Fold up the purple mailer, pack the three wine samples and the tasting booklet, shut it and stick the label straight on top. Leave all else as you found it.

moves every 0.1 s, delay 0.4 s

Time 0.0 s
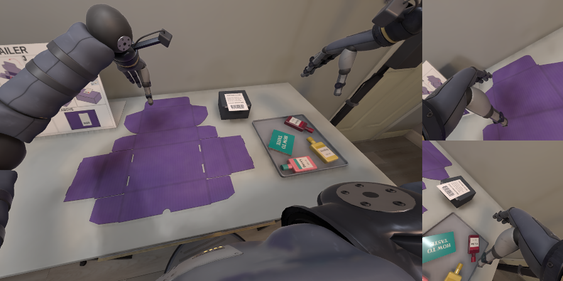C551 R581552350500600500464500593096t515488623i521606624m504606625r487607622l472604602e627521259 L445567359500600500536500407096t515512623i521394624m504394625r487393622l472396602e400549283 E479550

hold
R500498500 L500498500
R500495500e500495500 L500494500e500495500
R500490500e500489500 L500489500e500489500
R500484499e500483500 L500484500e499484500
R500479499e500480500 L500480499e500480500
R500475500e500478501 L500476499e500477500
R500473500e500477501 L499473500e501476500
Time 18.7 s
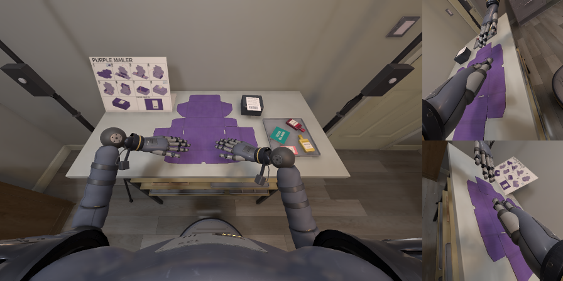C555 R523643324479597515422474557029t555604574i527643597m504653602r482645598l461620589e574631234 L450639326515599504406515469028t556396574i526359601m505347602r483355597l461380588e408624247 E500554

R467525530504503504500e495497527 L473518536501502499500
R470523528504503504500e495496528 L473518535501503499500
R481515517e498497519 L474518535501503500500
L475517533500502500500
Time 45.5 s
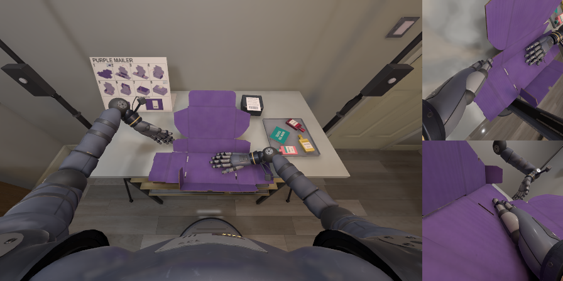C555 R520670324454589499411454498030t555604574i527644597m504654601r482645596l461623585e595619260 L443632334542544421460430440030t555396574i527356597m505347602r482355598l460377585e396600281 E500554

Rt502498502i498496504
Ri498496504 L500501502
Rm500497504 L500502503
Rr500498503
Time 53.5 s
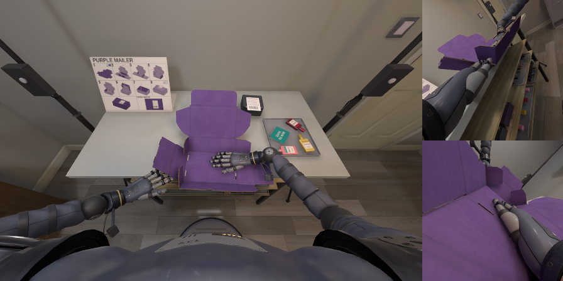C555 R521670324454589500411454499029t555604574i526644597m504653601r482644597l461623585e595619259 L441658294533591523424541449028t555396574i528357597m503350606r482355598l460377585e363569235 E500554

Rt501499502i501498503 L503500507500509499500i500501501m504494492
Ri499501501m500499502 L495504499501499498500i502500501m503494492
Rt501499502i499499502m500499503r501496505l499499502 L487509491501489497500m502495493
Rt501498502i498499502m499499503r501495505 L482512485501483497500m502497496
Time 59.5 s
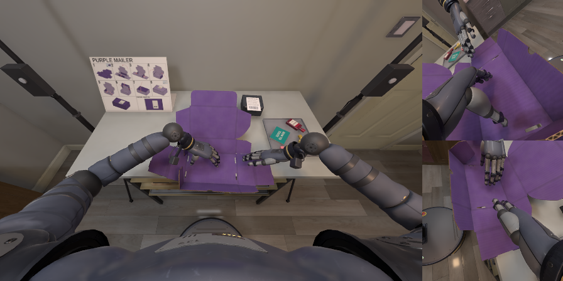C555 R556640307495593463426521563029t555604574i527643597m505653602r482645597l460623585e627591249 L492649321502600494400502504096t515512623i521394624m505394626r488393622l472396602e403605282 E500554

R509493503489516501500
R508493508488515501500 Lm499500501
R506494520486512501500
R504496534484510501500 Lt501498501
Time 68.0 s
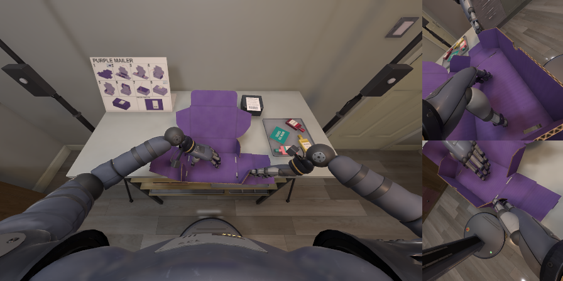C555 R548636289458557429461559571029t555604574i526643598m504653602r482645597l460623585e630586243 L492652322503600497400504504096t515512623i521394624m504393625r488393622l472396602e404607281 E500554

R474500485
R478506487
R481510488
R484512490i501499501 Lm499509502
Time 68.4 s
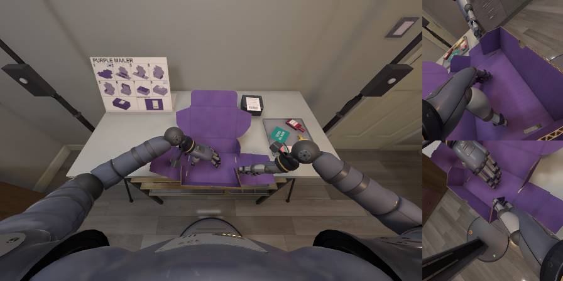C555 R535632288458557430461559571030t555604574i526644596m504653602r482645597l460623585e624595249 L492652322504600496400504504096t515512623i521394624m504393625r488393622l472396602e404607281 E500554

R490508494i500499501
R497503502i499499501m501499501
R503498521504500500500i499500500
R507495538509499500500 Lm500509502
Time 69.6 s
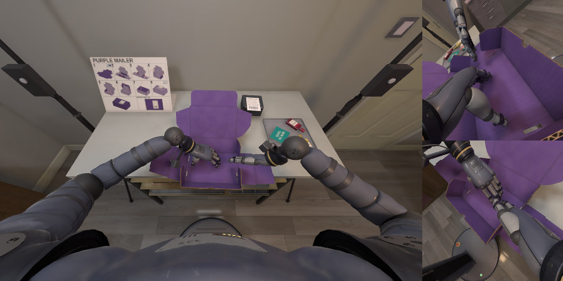C555 R530632298463573443456540580030t555604574i527643597m505653602r482645597l460623585e619601255 L493652322504600496400504504096t516512623i521394624m504393625r488393622l472396602e404607281 E500554

R513494507515489499500
R511495508514489500500
R506498511509489504500
R502500514504490509500
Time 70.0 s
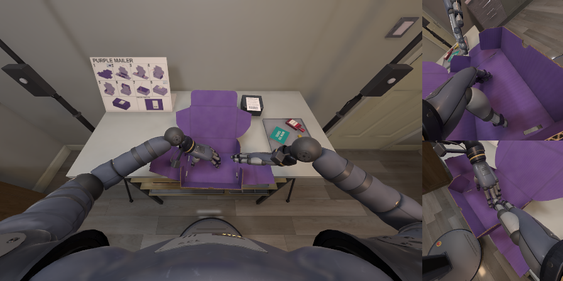C555 R536630300473586457443522579030t555604574i527643597m505653602r482645597l460623585e624594252 L493652322504600496400504504096t515513622i521394624m504394625r488393622l472396602e404607281 E500554

R497503518500490513500
R494505519497490515500
R492505520496490516500
R492505520496491517500
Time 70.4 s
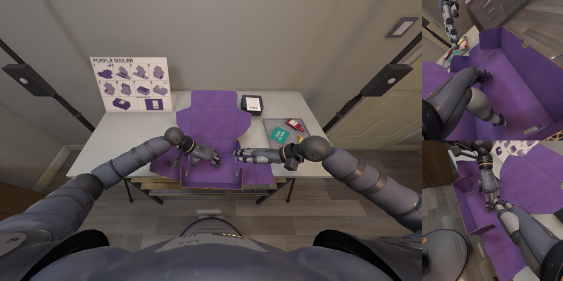C555 R540628304476592469430506571030t555604574i527643597m505653602r482645597l460623585e628589249 L493652322504600497400504504096t515513622i521394624m504394625r488393622l472396602e404607281 E500554

R492506520496491517500
R493507520496490516500
R493506521496490516500
R494506521496490516500 Lt500495501
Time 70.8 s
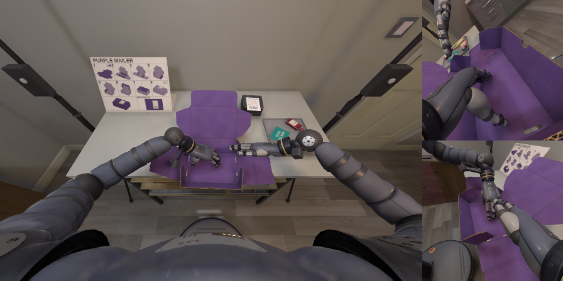C555 R537629311461583461421492560030t555604574i527643597m505653602r482645597l460623585e623595253 L493652322504600496400504504096t515513622i521394624m504394625r488393622l472396602e404607281 E500554

R494507521496490516500
R495507519496491514500
R497505513497495509500
R499502505499498503500
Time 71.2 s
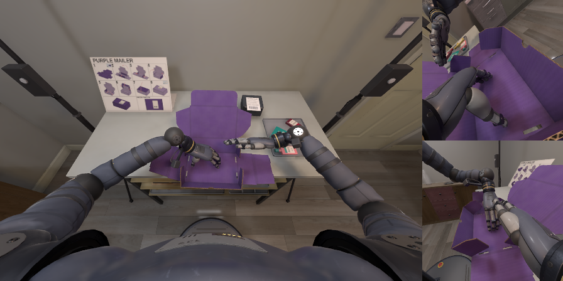C555 R533631319449569449417475550030t555604574i527643597m505653602r482645597l460623585e612605261 L493652322504600496400504504096t515513622i521394624m504394625r488393622l472396602e404607281 E500554

R500501501
hold
hold
hold
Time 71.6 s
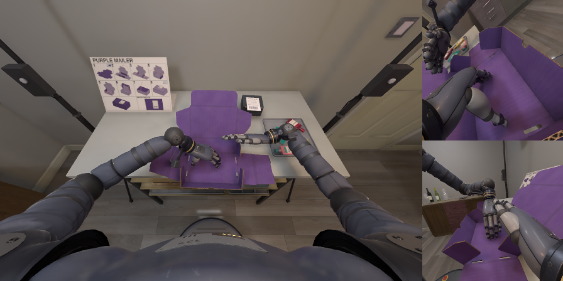C555 R531632324443557441418462542030t555604574i527643597m505653602r482645597l460623585e601610270 L493652322504600496400504504096t515512623i521394624m504393625r488393622l472396602e404607280 E500554

hold
R500502502
hold
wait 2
Lm500509501
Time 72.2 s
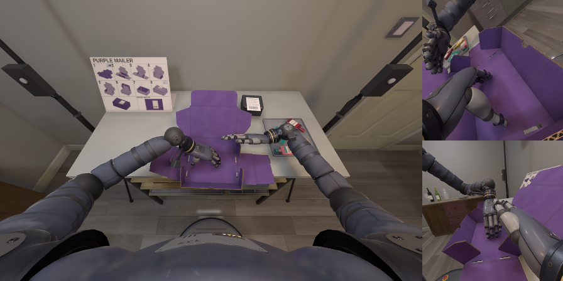C555 R531632324444558441417462542030t555604574i527643597m505653602r482645597l460623585e601610271 L493652322504600496400504504096t515512623i521394624m504393625r488393622l472396602e404607281 E500554

hold
Lt499495501
hold
R500506501 Lm500509502
R501517500 L497512499m500509503
R501522498504500500500
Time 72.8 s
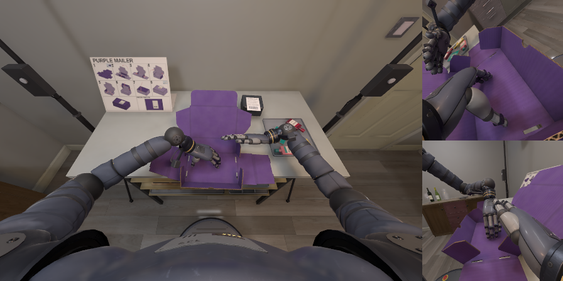C555 R531632324444558441417462542030t555604574i527643597m505653602r482645597l460623585e601611271 L492652322503600496400503504096t515512623i521394624m504393624r488393622l472396602e404607281 E500554

R500519495511500499500
R499515491515500499500
R498514485517500499500l500501499
R497514481513500500500
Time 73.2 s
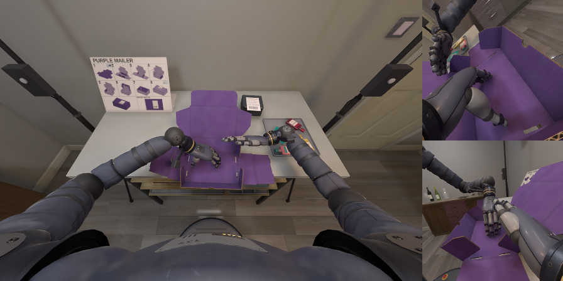C555 R531637324444558441417462542030t555604574i527643597m505653602r482645597l460623585e600611270 L493652322503600496400503504096t515512623i521394624m504393625r488393622l472396602e404607281 E500554

R497513480507500500500l500501499 Lm499510503
R498512482l500499501 L497501499
R499512485 L497481499
R499510490l498498501 L499462498m501509501
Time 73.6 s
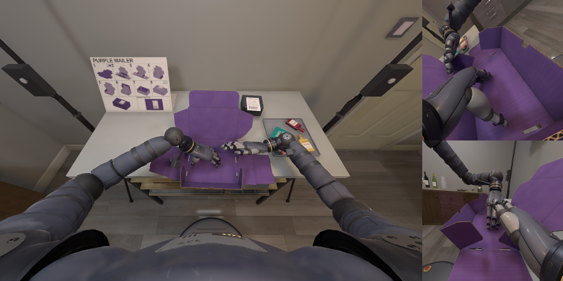C555 R531643319444571456417454532030t555604574i527643597m505653602r482645597l460624584e602613264 L493652322504600496400504504096t515512623i521394624m504393625r488393622l472396602e404607281 E500554

R499506495l498498502 L502454494500500500500t501503500m501496499
Rl498497503 L504463481501499498500t501504500m501492498
Rm498499502l498498502 L508475467503497496500m500489497
Rm496499502l498497503 L510487455504496494500t500501500m500493498r501497499
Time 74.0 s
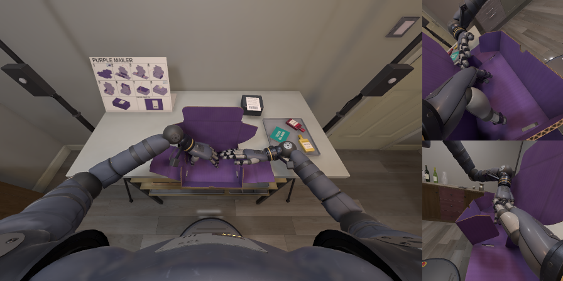C555 R530647312444573460417452530030t555604574i527643597m505653602r482645597l462625583e604614255 L492647321502600495400502504095t514508623i521394624m503402628r488393622l472396602e403606281 E500554

Rm496499502 L512494448505496493500m500498499r501495498e485509473
Rm499499501 L511500447505497491500
Rl499497503 L509506447505498488500
Rm501501499 L507513448505498486500e485517436
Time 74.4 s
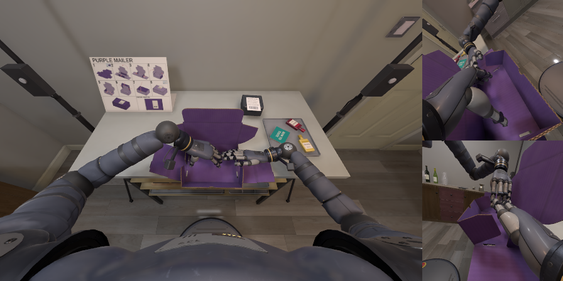C555 R530647311443572461418452529030t555604574i527643597m505654601r482645597l460624584e604615254 L494633311506600499400506500096t515512623i521394624m504394625r487395622l472396602e399603280 E500554

Rm501501499 L505519450504499484500e486514425
Rl500498502 L503523458504498487500e490507429
Rm500500499 L500526471504496494500e498505440
Rm500500499l500499502 L498528483503493501500e510509447
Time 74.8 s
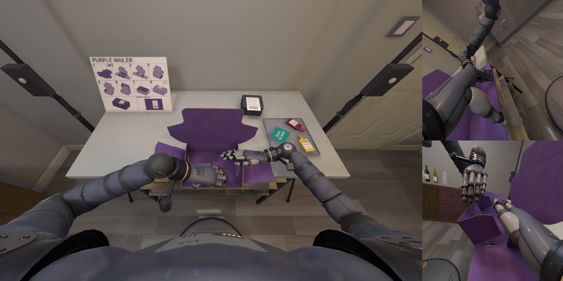C555 R529647311444573461417452529029t555604574i527643597m504653603r482645597l460622585e604615254 L499634289521598507402521497096t515512623i521394624m504393625r488393621l472396602e393608265 E500554

Rm500499500 L497530493501491507500e521513449
Rl499499502 L497524498500493508500e522511461
Rl499498503 L498512500e513506481
Rm500501500l499499502 L499503501500499501500e503502495
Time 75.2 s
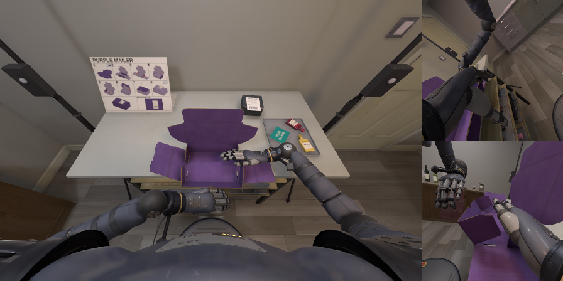C555 R530647312444573461417452530030t555604574i527643597m504654602r482645597l460622585e604615254 L500643274534593515406535494096t515512623i521394624m504393625r488393621l472396602e390612237 E500554

hold
Rl498499501 L500500500
Rl498498502
L502500506
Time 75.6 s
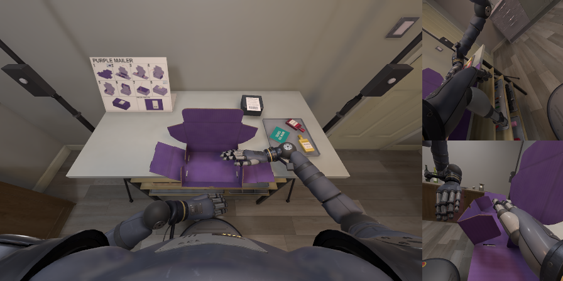C555 R529647312444573461417452529029t555604574i527643597m504653602r482645597l461623585e604615254 L499651272525595518405528487096t515512623i521394624m504394625r488393621l472396602e397616221 E500554

Rl498497503 L503499518500498500500e513509503
Rl498497503 L503497526e517512506
Rl498498502 L503495526e513510514
R500509500500500499500 L502494525e507507520
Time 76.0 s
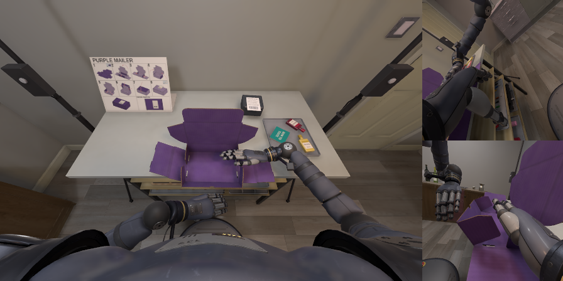C555 R530646312444573461417452529030t555604574i527643597m504654602r482645597l460624584e604615254 L499651272525595518405528486096t515512623i521394624m504394625r488393621l472396602e397616221 E500554

R500513504507500499500l498499500 L501495524e505506521
R500515507512499499500l498499500 L500498519e503504515
R499516509514499499500 Le502501507
R499516509515499499500l498500499 L500500503
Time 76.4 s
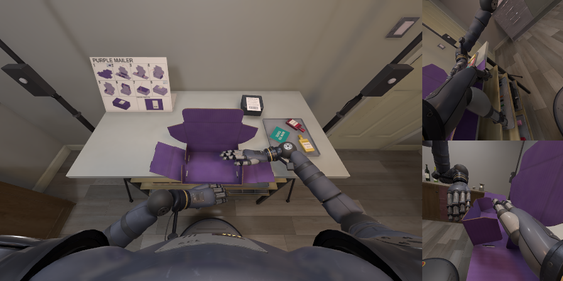C555 R529647312444574462417452528030t555604574i527643597m504654602r482645597l460622587e604615254 L500650282525595518405528485096t515512623i521394624m504394625r488393621l472396602e402621224 E500554

R499516509515499499500l498500498
R499514507511500500500l498500498 L491493498499500502500
Rl498501497 L475480495497502505500
R500509500499500499500t500500501l498502496 L462471498496503507500e467479516
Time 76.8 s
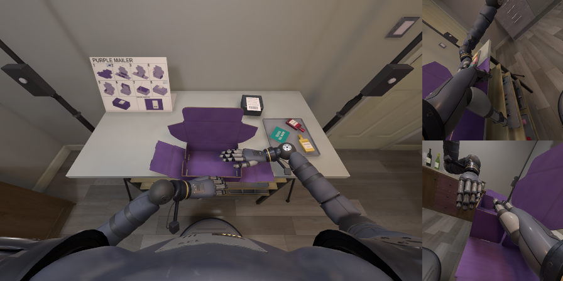C555 R529651316445581480417447515030t555604574i527643597m504654602r482645597l460621587e603616253 L500649288525595518405528485096t515512623i521394624m504394625r488393621l473396602e403622231 E500554

R500508500t500499502l498503495 L456470506494504508500
Rt501499502l499503494 L454472514492504508500
Rt504497502l499503493 L454473517492503508500
Rt505497502l499503493 L454476517493502507500i500501500m500501500r499502501l500501501
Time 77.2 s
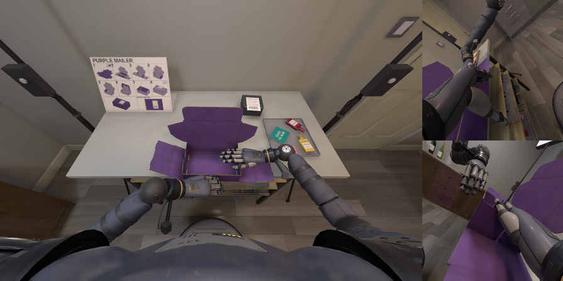C555 R529653319445583492417445507028t553605573i527643597m504654602r482645597l460621587e602617252 L493643287521597516404523486096t515512623i521394624m504394625r488393621l472396602e399620231 E500554

Rt505497503l499503493 L453480516494501505500
Rt504497503l499501496 L451485516496500503500l500500501
Rt504497503l500500499 L450491515498499501500
Rt503497503l500499501 L449496514499497499500
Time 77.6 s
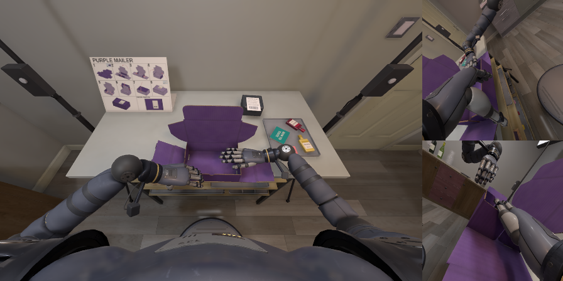C555 R529653319445583492416446507028t552606573i527643597m504654602r482645597l459625582e602617252 L473631291510599505401511489096t515512623i521394624m504394625r488393621l472396602e385608242 E500554

Rt503497503l501499502 L448499514500496497500
Rt503497503l501499503 L447501514501495496500e487471475
Rl501499504 L448502514501495496500e495486477
Rt503497503l501498504 L448502513501495497500e500496481
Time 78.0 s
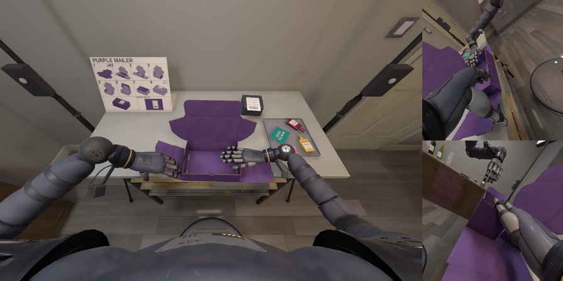C555 R529653319445583490416446508029t556604574i527643597m504654602r482645597l458627577e602617252 L452625298508600501401508488096t515512623i521395624m504394625r487395622l472397603e373592241 E500554

Rt502497503 L448502514501495497500e503503486
Rt502497503l500498503 L459502511e503506492
Rt501498503l500498503 L480501505500499499500e501503498
hold
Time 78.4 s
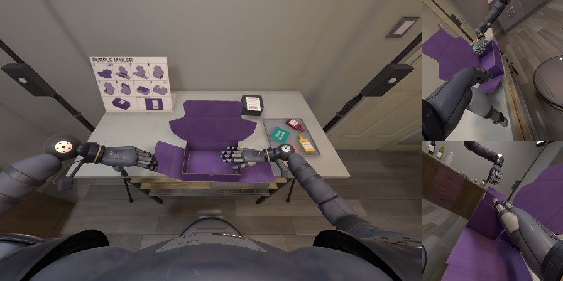C555 R529653319445583490416446508030t557603574i527643597m504654602r482645597l459626580e602617253 L429625303514599502403514481096t515512623i521395624m504394625r487395622l472398603e367580230 E500554

Rt501498502l500498503
Rt501498502l500498503
Rt501498502l500498503
Rl500498503
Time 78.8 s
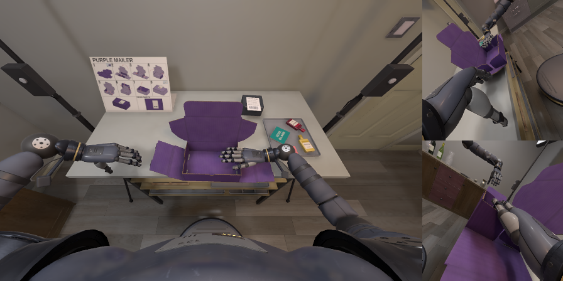C555 R529653319445583491416446508030t557603575i527643597m504654602r482645597l460624582e602617252 L415626307517598504404517478096t515512623i521395624m504394625r487395622l472398603e368581226 E500554

Rt502499501l500498503
Rt501499501l499498503
Rt503499501
Rl499499501 L500503502i500499500m500499500r500499500l500498499
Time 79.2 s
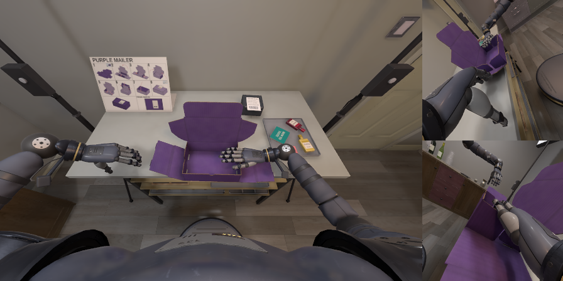C555 R529653319445583491416446507030t554604575i527643597m504654602r482645597l461623584e602617252 L415626307516599504404517478096t515512623i521395624m504394625r487395622l472398603e368581226 E500554

Rt504498501 L501519505500504496500
Rt503498501l498498502 L504534508501508493500
L513532507502507491500
Rt503498501 L523519505502504491500e514527506
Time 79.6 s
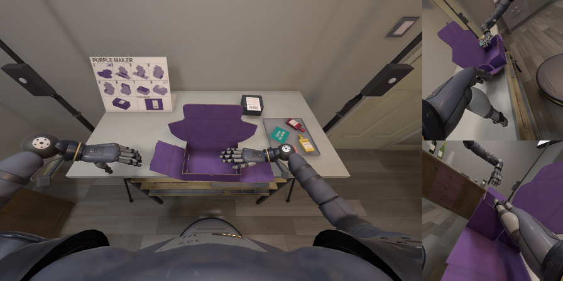C555 R529653319445583492416446506030t555604575i527643597m504654602r482645597l461623585e602617252 L415626307516599504404517478096t515512623i521395624m504394625r487395622l472398603e368581227 E500554

L530500504501503489500
Rl498500500 L533486505502504485500m500501500
L532485506502505483500
Rt503498501l499500499 L529490506501505482500
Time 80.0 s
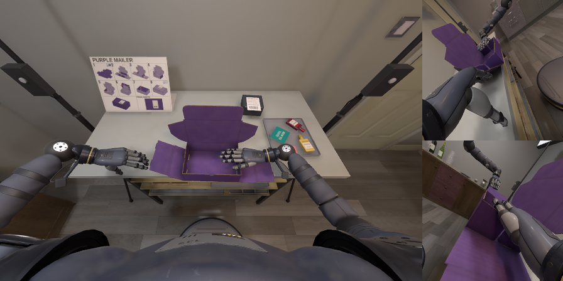C555 R529653319445583492416446506030t555604575i527643597m504654602r482645597l461622587e602617252 L420637309527596504405527486096t515512623i521394624m504394625r487394622l472396602e370587230 E500554

Rl499500499 L526493507501505481500
L526495506501505481500t500497501i500506501m500505500r500504500l500503502
Rt502499501l499500498 L528496505500505482500t500496501
Rl499500498 L531497505500504482500t500496501r500504500l500503502e526526510
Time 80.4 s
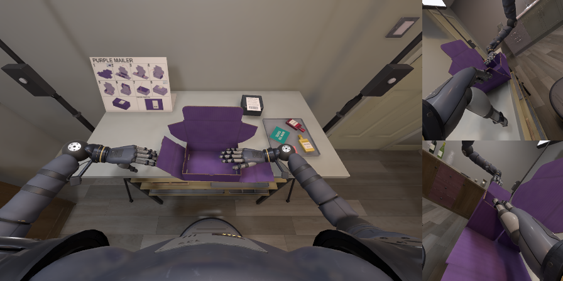C555 R529653319445583492416446507030t555604574i527643597m504654602r482645597l460623586e602617252 L434633311548588504412548493096t515512623i521394624m504395625r487394622l472396602e376597234 E500554

Rt503498501l499501497 L533498505500502482500t500497501i500502500m500502500r500503500l500502501e529526508
Rl499502496 L535500504500502483500t500495500i500503500m500504500l500503501e529523506
Rl498502495 L536503502500501488500t500495501m500502500r500505500l500503502e525519505
Rt503498502l498503494 L535505501499501494500t500486502i499506501m500504500r500507500l500504502e520515503
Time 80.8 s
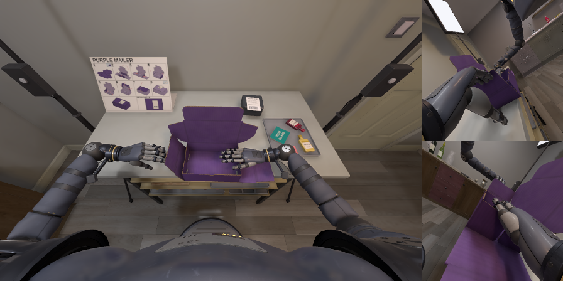C555 R529653319445583492416446506030t556604574i527643597m504654602r482645597l460622587e602617252 L446630313570571500429570500094t515509624i521400625m504400625r487397622l472398604e384607239 E500554

Rt502498502l498503494 L531507500500500499500t501474501i499514501m500508500r500508500l500504502
Rl498503494 L525507501500500503500t502461497i499521501m500511500
Rt502498502l498502494 L518508500500500507500t502466495i500519500m500511500r500504500l500503501
R500507499l498502495 L512507500500500510500t502474491i500522496m500517498r500508500l500507502
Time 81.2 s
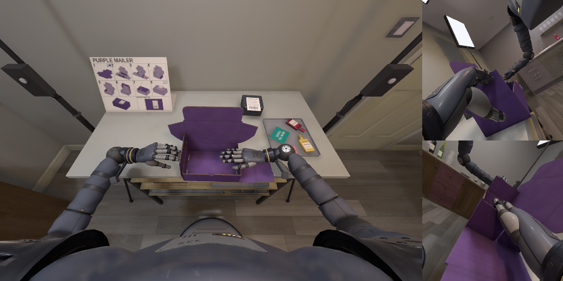C555 R529653319445583492416446507029t555604574i527643597m504654602r482645597l460623585e602617252 L462629314584555498445584501085t515503625i521404625m504403625r487402622l473403606e396617242 E500554

Rt502498502l499502494 L509508501500500511500t498524499i501495498m500503500
Rt501498502l501498502 L508508501500500511500t498535501i501489499
Rt500498503l502495508 L507509502500500511500i501485500
Rl502496508 L505509503499501511500t499504500i500497500m500502501r500505500l500506500
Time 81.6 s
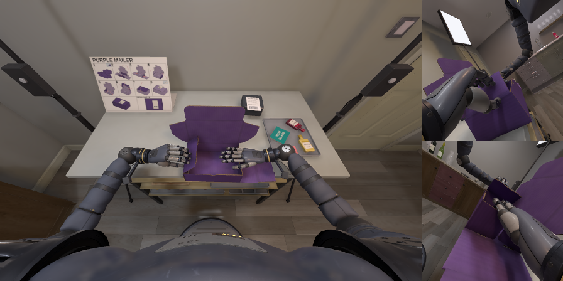C555 R529653319445583491416446507030t556604574i527643597m504654602r482645597l459626580e602617252 L471632314580559498441580502033t517467624i520422627m504415625r487409622l473408608e400620243 E500554

L503509503498501512500t500492500i500505500m500503501
Rl501498503 L503509504498501513500i500507501m500505501
L503510504498501514500m499506501
L502511505498501516500t500497500i500503500m499501500r500504500l499502500
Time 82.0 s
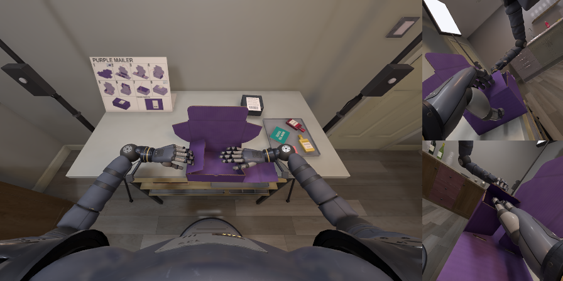C555 R529653319445583490416446508030t557603574i527643597m504654602r482645597l459624582e602617253 L473635314570571498429570502065t515496624i521414625m504418624r487416622l473414610e397618245 E500554

Rt500499503 L502511504498501517500t500496501i499500500m499499500r500505500l499503500
L502511504498501518500r500501500l500503500e499494516
Rt498499503 L501510504498501519500t500496500m500499500l500504500e501494517
Rt496500503 L501509504498501520500t500496500l500504500e501494519
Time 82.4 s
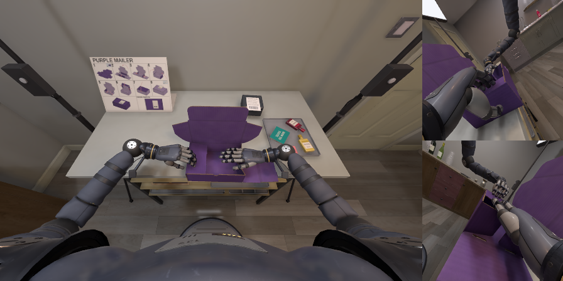C555 R529653319445583491416446508030t557603574i527643597m504654602r482645597l460622586e602617253 L474639315556583494417556502051t515486624i522420626m504419626r487420622l473419610e395615250 E500554

R499505501l500501500 L501509503499500520500t500496500i501500500r500501500
R499502502t497499503 L501508503499500520500t500494499i500504500m500503500l500498500
R500500502t499498503 L501508503499500520500t501483496i500510499m500506499r500503499
R500499502t499499502l500501499 L501509504499500520500t502480494i499513498m500507498
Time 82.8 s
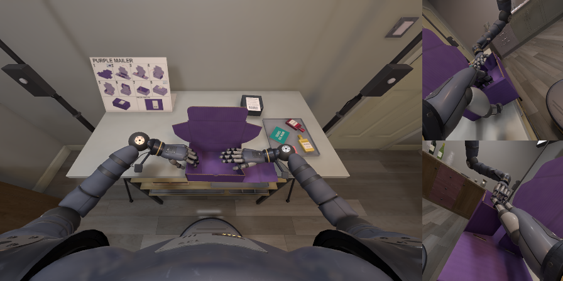C555 R529654319445583491416446507030t558603574i527643597m504654602r482645597l460622586e602617253 L474643316532594491406533502048t515482624i521419626m504418625r487420622l473424610e394613257 E500554

R500499502 L500510503500500518500t502479493i500513497m500507498r500504499l500501500
Rt498500500l499501499 L499509502500500514500i500510498r500504500l500500499
Rt499500500 L499506501500500508500t501485495i500513497m500508499
Rt499501500 Lt501486496i499513498r500503500l500501500
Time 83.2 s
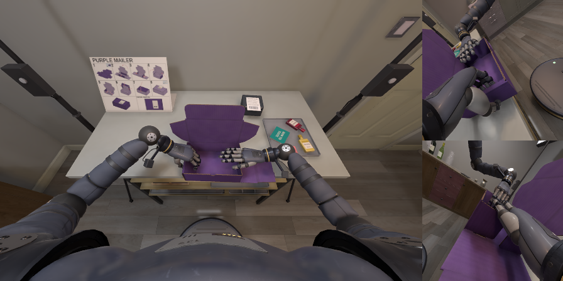C555 R529653319446583490416446507031t555603576i527643597m504654602r482645597l460623586e602617252 L473647317503599490400504502033t516471623i521424625m504422625r487422621l472423610e396610266 E500554

Rt502500499 L498503500t501485495i499514497m500507499r500504500l500503500
Rt500501498 L498503500500500499500t501483494i500512498m500506500
Rl500499500 L497503500500500496500t501483493i500513497m501505500r500504500
Rt499501499 L497502500500500493500t501483493i500514496m501505499r500504499l500503500
